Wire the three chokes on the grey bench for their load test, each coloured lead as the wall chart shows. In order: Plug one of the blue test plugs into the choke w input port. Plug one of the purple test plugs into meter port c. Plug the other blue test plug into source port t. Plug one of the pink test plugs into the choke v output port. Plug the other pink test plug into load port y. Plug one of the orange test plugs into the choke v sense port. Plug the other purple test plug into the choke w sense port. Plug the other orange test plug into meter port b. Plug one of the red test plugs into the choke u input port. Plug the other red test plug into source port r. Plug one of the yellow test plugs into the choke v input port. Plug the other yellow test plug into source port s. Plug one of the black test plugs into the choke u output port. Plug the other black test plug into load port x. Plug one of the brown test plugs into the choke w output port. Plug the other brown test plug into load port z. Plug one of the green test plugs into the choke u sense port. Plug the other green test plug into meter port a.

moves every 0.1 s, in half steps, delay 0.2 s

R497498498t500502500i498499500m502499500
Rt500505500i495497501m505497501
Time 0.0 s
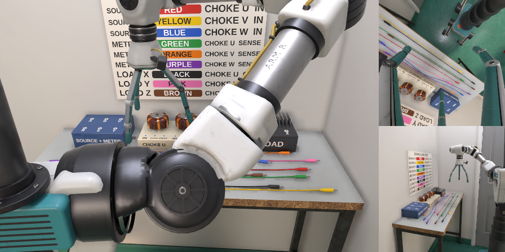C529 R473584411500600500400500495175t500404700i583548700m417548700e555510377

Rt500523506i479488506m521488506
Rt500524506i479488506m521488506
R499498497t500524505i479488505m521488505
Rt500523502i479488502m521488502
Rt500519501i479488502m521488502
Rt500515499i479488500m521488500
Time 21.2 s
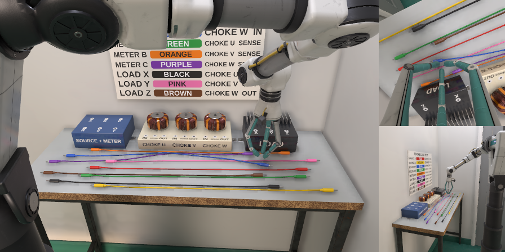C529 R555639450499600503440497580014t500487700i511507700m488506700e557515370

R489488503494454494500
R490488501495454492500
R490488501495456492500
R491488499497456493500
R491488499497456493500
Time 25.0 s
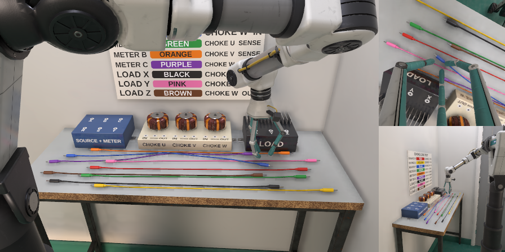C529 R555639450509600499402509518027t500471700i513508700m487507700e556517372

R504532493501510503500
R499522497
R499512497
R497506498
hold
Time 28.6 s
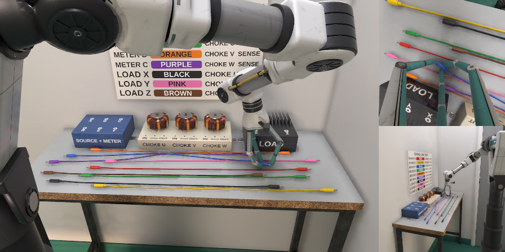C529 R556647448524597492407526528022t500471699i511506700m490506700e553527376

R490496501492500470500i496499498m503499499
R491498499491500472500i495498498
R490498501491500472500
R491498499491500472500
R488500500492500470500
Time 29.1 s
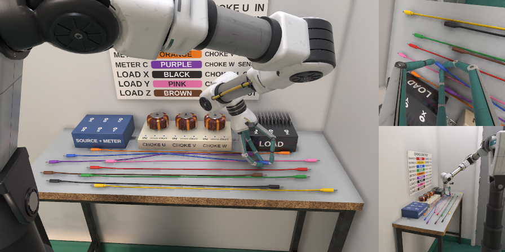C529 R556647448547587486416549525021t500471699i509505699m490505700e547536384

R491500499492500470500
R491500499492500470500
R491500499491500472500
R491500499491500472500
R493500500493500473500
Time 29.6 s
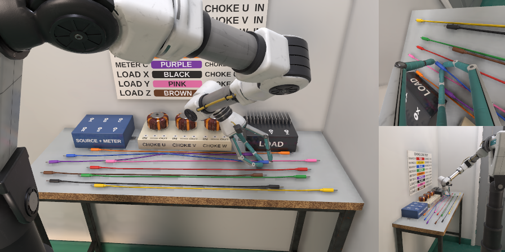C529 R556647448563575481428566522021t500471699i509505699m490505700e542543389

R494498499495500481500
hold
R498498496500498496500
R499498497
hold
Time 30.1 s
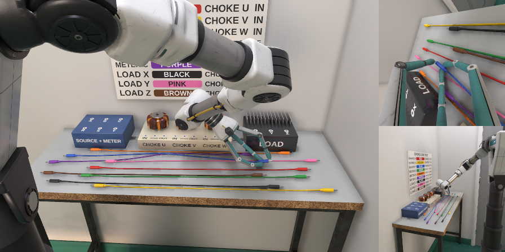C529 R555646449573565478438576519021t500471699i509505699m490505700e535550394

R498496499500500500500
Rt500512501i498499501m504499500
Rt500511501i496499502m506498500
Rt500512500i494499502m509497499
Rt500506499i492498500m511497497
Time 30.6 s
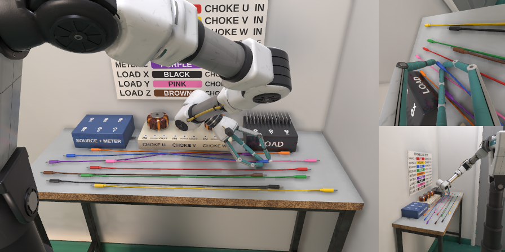C529 R555646449573564478438576518017t500478700i510505700m490505700e535550394

Ri490498497m511497496
Rt500503500i489498495m511497495
Rt500504500i492500496m510499495
hold
hold
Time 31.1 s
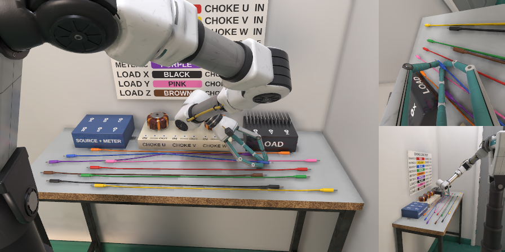C529 R555646449573564478438576518010t500486700i510506702m493504700e535550394

hold
hold
hold
R498494496t500503499i492494497m501498500
R498492496t500508497i486491494m507495497
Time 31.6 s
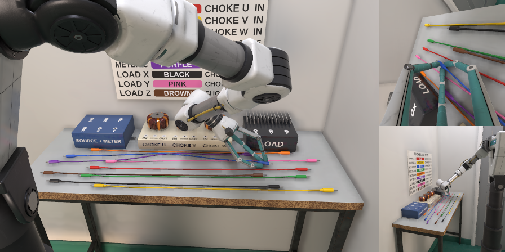C529 R555646449573564478438576518009t500488700i511507702m494505699e535550394

R498490499t500513495i481488491m513492494
R498490499t500513495i481489491m517493493
Rt500508497i487492494m513496495
Rt500506498i487491494
Rm513497495
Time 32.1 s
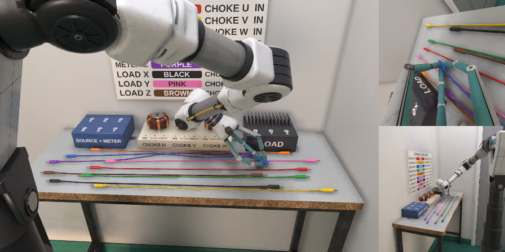C529 R555645449573564478438576518006t500491698i509507701m493502699e536549394

Ri486491494
hold
hold
R499484497m514498495
R497468498500502500500
R496452500502504504500
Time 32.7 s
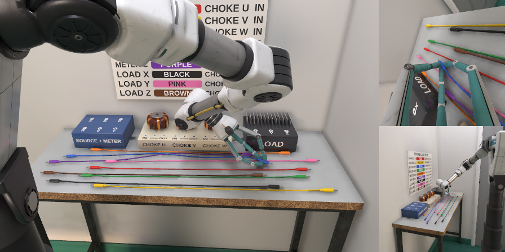C529 R555645449573564478438576518006t500491698i509507701m493503699e536549394

R492444502502510508500
R487440506505516515500
R481438512507524520500
R477440514509528524500
R475440515511532528500t500505499i485491494m515498495
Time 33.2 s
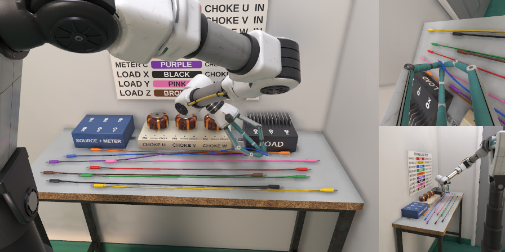C529 R553634450566570474434571526006t500491698i510507701m493504699e540543393

R473442514514532527500
R473444514514532527500
R467450516515532525500
R464456518518532525500
R458464519518532525500i484492494e512474495
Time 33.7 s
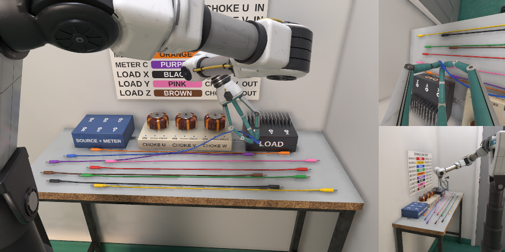C529 R546623453544585469431553548007t500490699i510506701m494504698e543536392

R455470520521532524500
R453474521521532524500
R453474521522532522500
R451476520523532521500
R449476519524534519500t500504499i483492493m515496494
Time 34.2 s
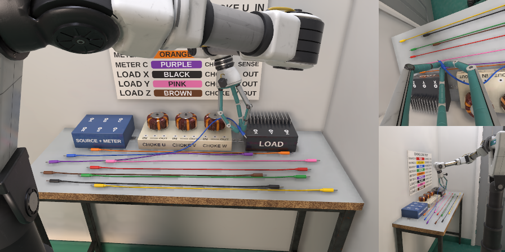C529 R536618458523594474437535569007t500491699i510506701m494504699e546532390

R449476519526532518500
R451476520526532518500
R449478519526532518500
R449478519527532516500
R448478518528532512500
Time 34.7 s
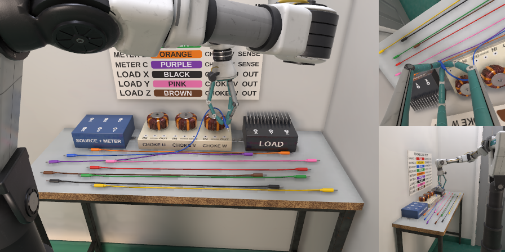C529 R524614464505599489453512587007t500490699i510506701m494504698e549528386

R448478518529532510500
R450482517529532510500
R455490517531532511500
R465504519532532509500i483493494
R474518520531532507500
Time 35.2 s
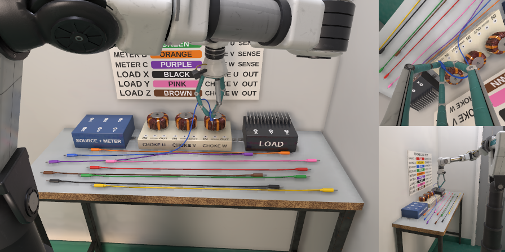C529 R513610470496599511476489596007t500490699i510506701m494504698e552523380

R485534521529530506500
R491544523530528504500
R496550519526524504500
R496552514520520502500t499505498i482492492m517496493
R498548508513512501500t499506498i481492492m518495493
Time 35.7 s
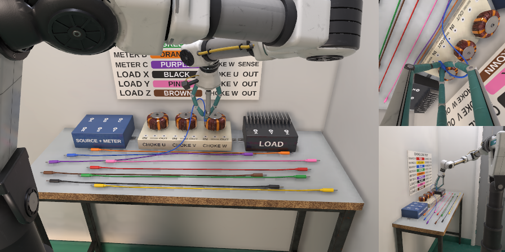C529 R509618477498594535501465594007t500490699i510507701m494504698e554523375

R496540502509506501500
R498524499t499506498m517496493
Rt499506498
Rt499506498i480491492
hold
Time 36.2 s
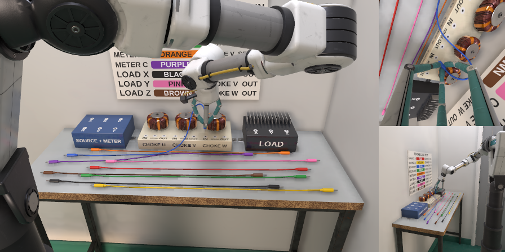C529 R509625479499591541506460591006t500491699i509507701m494504698e553527375

Rm518496493
R498498496t499508497i477490490m522494490
R498502496t499511496i474488488m525493488
R499510495502500501500t499511496m526493488
R498514492503500502500t499510497m523494490
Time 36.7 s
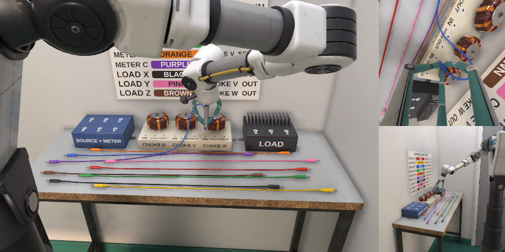C529 R509626479499591541506459591006t500491698i509507701m494504698e553528375

R498516492t499510497
R500512496503498502500t499510497
R499510497
R500508500
R500506500
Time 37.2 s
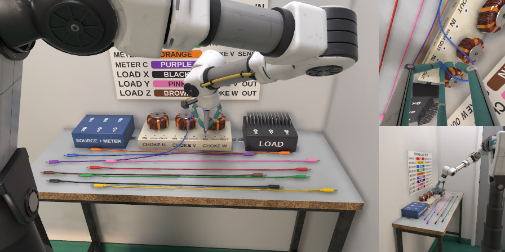C529 R509629478498591542506458590005t500492698i509507701m494504698e553528374

R500508500t499510497m524495490
R498510499
hold
hold
hold
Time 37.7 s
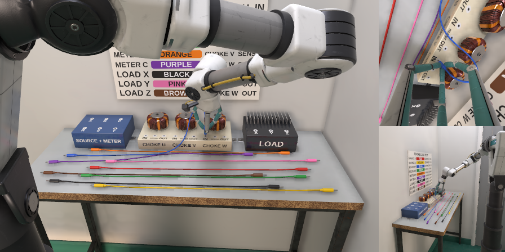C529 R510631479497590543506458590005t500492698i509508701m495504698e553529374

R498506496t499509497i473487488m525494489
R499512495t499510497m526494489
R497516493t499510496i472486487
R497518493t499510497
R498518496
R497520493
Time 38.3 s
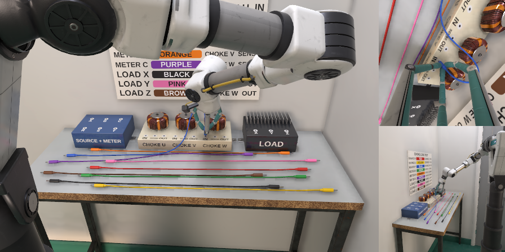C529 R510632479498590543506457590005t500493698i509508701m495505698e553530374

R497524493
R497528493t499507498
hold
Rt500512495i475480487m518484491
hold
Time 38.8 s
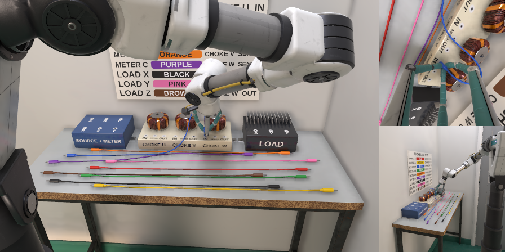C529 R510634478498590544506456590006t500495697i509511701m496508698e552531374

hold
Rm520486491
hold
Rt500510496i477482489m518488492
R496510495t500505499i489492496m508495497
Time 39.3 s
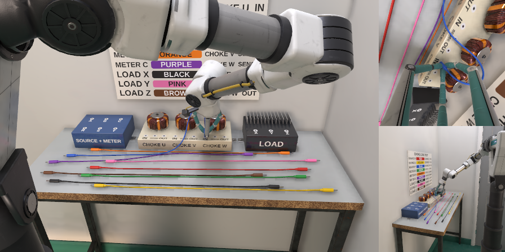C529 R510635478498590544506456590005t500495697i509510701m495506698e552532374

R496504495t500499500i500500501m500500501
R496500495i501500500m499500500
R497496498t500498500i502500499m499500499
R495480497t500497500i502500499m499500499
R496460495500502500500t500496500i503501499m497501499
R495434488498506499500t500490501i507501499m493503500
R494414478496512500500t500491502i505499499m492502501
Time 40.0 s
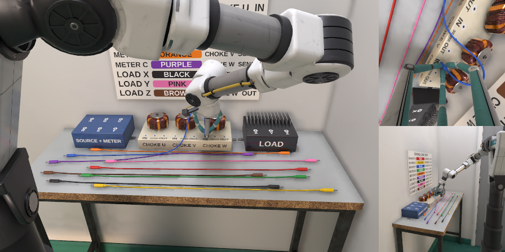C529 R510635478497590543506458590011t500493697i511512701m492508698e552531374

R489402468491520499500i503498499
R478400459488528500500t500498501i500498499
R455416459487532502500t500499501i500498500
R430440461486534503500t500499501
R402468469486536503500e471558548
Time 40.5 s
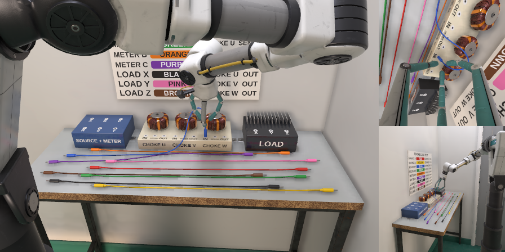C529 R508615472503592538519462591025t500482699i516511699m484510699e555521373

R381490478484536504500e455586568
R369502482484536504500
R365506485485536505500
R364506482486536503500
R364506482488536505500
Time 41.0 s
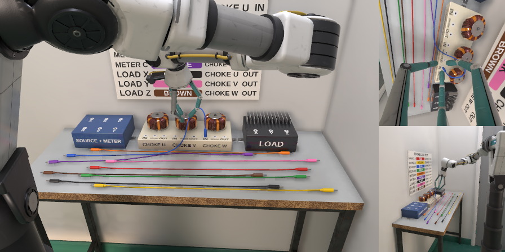C529 R488611467508596528541472586025t500481700i517510700m484510699e548535384

R364508482487536506500
R366508483488536509500
R366508483488536509500e405552562
R367508481489536510500e413520567
R367506481490536508500e421498570
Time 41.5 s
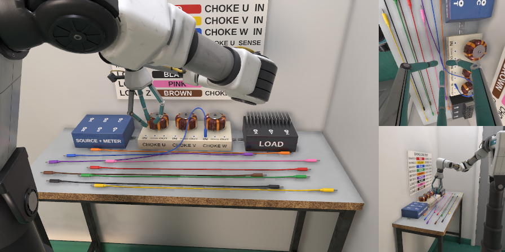C529 R459613463509598515565483574025t500481700i517510700m484510699e526555401

R369506482491536511500e425486567
R369508482491536511500e422496556
R369508482492538514500e415514540
R368508480492536514500e409530527
R368510480492536514500e406536516
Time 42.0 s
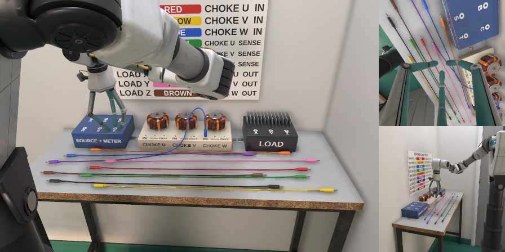C529 R426616458504600505585494552025t500481700i517510700m484510699e503558418

R373518483495536513500e409536509
R377530487495536513500e413536502
R384546491496536514500e417546488
R390558497496536514500e419552475
R405562499497532512500
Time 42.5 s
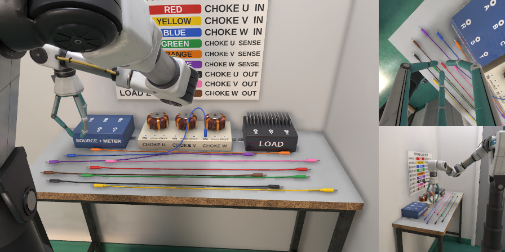C529 R401619455496600499596504529025t500481700i517510700m484510699e486564420

R418556500498528511500
R444540500499518509500
R470520499501510505500
hold
hold
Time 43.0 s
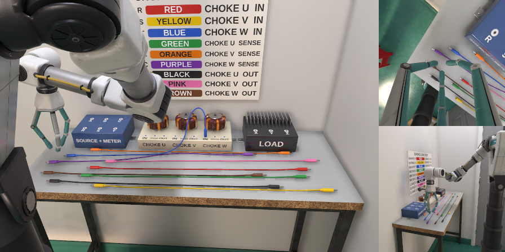C529 R380632455488599498599513506025t500481700i517510700m484510699e470573416

hold
Rt500490500i497498500m503498501
hold
hold
hold
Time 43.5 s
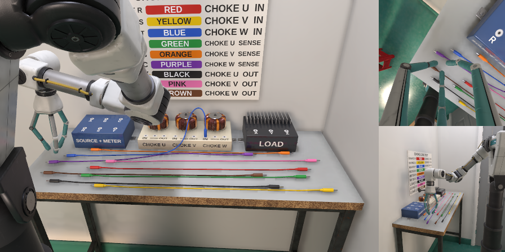C529 R379633455486599499599514505027t500476700i515509700m485509700e470574415

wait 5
R486520503500498496500
R475544511502498489500
R467564513501496487500
R470566512503498488500
R480554507502498492500
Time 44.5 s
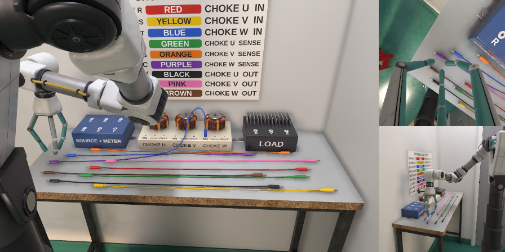C529 R377637457490599499599510506027t500471700i514508700m487508700e464574416

R492538502e484500500
R498522499
R500512500
R499506497
R499502497
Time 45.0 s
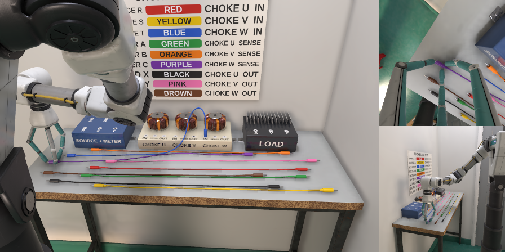C529 R374647458495600499600506507027t500471700i514508700m487508700e459574415

hold
hold
Ri496498500m504498500
hold
Rt500501499
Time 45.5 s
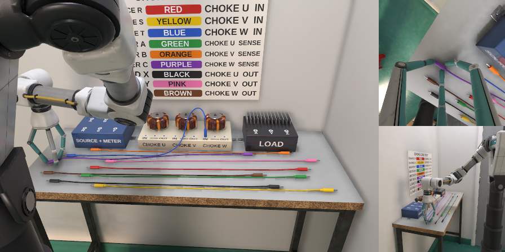C529 R374648458494600500600506507028t500471700i514508700m487508700e459574415

Rt500502499
hold
Rt500502500
Rt500501501
hold
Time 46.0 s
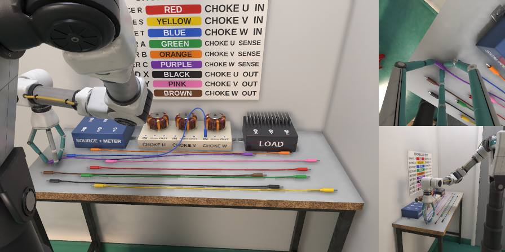C529 R374648458494600500600506507022t500472699i511506700m490506700e459574415

Rt500499502
Rt500498501i498499499m501499499
Rt500498501i497498499m501498499
Rt500498499i496497499
Rt500499498i496497499m502499499
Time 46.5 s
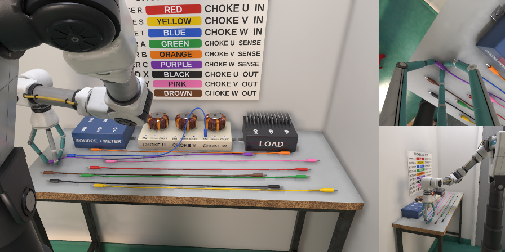C529 R374648458494600500600506507022t500471701i510506700m490506700e459574415

Rt500500497
Rt500502497i498499499m503500499
Rt500502500i498501499m504501499
Rt500501502i499502500m504502500
Rt500502504i500503500m505501500
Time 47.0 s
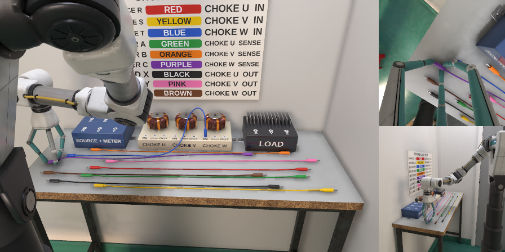C529 R374648458494600500600506507021t500470698i509504699m490505699e459574415

Rt500501502i500503500
hold
hold
hold
hold
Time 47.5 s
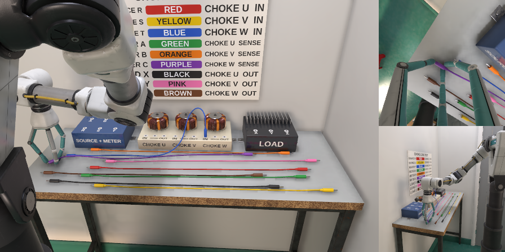C529 R374648458494600500600506507022t500472701i511507700m492507700e459574415

R501500498499500509500
R505498499498500520500
R507498500498500527500t500499499i498498500m498498500
R507496500499500530500t500499498i496496499m496496499
R507496497499500530500t500499499i495494499m494496499
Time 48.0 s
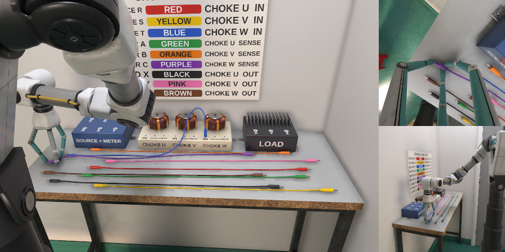C529 R374648458489599499599511507022t500472701i511508700m493507700e462575414

R507496500499500530500i495494498
R507498500499500530500m501501500
R505498499498500531500t500501500i499500499m504502500
R507500497496500530500i502504500m504503500e553510478
R507498497497500528500t500502500i505507501m506503500
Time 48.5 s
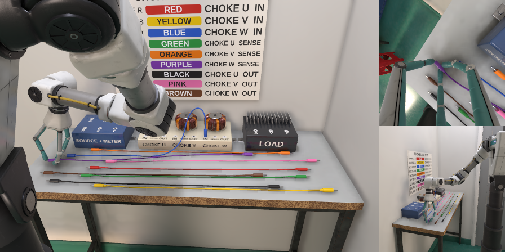C529 R375647458466594498594534507021t500470699i507502699m487504699e476580408

R507498500499500530500i506508502m506502500
R505500499499500530500t500500501i502502501m502500500
R505500499499500530500t500499500i499498500m498498500
R504500498498500522500i497496499
hold
